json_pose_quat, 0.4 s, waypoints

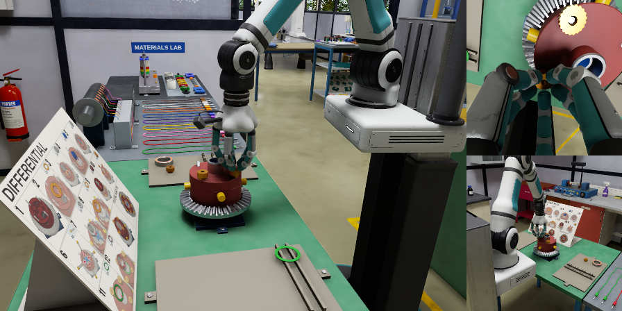R 487 232 152, 0 0 -100, -42 -91 0, 17, tips 0 -17 146, 16 -5 147, 10 14 146, -9 12 146, -17 -6 147. Base. Camera 565 1079 513, -8 -92 -37, -100 8 2
{"arm": {"position": [0.487, 0.232, 0.152], "rotation": [0.001, 0.977, -0.213, 0.000], "gripper": 0.017, "thumb": [0.000, -0.017, 0.146], "index": [0.016, -0.005, 0.147], "middle": [0.010, 0.014, 0.146], "ring": [-0.009, 0.012, 0.146], "little": [-0.017, -0.006, 0.147]}, "base": [0.000, 0.000, 0.000]}

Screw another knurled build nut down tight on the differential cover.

{"arm": {"position": [0.486, 0.232, 0.152], "rotation": [0.003, 0.978, 0.210, -0.001], "gripper": 0.018, "thumb": [0.000, -0.017, 0.147], "ring": [-0.010, 0.014, 0.147], "little": [-0.016, -0.005, 0.147]}}
